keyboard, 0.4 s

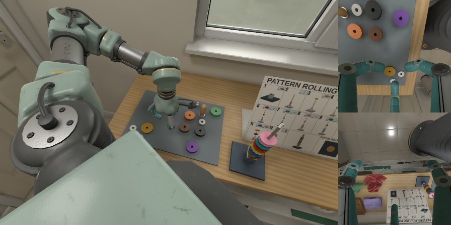R 536 230 -132, 0 100 0, -67 0 74, 142, tips 0 -82 147, 71 41 147, -71 41 147. L -9 534 372, 0 100 0, 26 0 -96, 43, tips 0 30 133, 25 -15 132, -26 -14 133. Base. Head 48 52. Camera 695, 0 79 61, 100 0 0

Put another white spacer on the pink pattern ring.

L> a81 f41 w25
